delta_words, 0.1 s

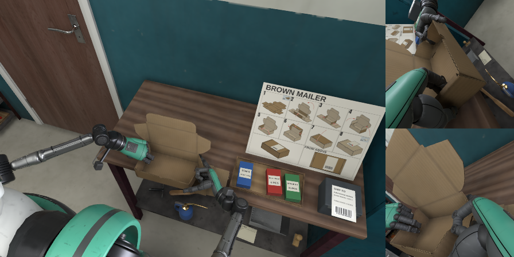R -21 916 481, -96 22 19, 19 -4 98, 91, tips 15 -12 123, 20 38 68, 0 150 107, -10 40 66, -21 39 59. L -206 931 566, 10 95 31, -96 0 28, 7, tips 14 -40 123, 23 -64 124, 6 -61 124, -10 -44 55, -22 -42 51. Base. Camera 1737, -1 79 61, 100 1 0

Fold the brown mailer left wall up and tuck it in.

R right 10 up 5 near 6 tipnear 1 tipleft 2 open 1t500500500i500500500m501502497r500500500l500500501 L left 1 down 8 near 3 tipnear 1 close 7t503488496i500500500m500502500r500500501l501500500 B500500500
